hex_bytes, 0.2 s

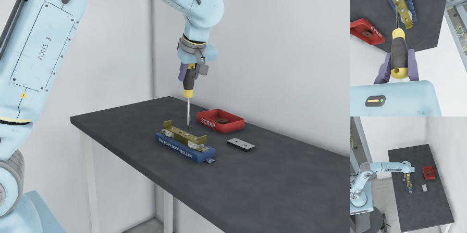R 25 181 851, -21 91 36, -87 0 -50, 33. Base. Camera 412, 0 33 94, 100 -1 0

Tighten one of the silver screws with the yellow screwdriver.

80B7F78137FD8067EEFFF800800800
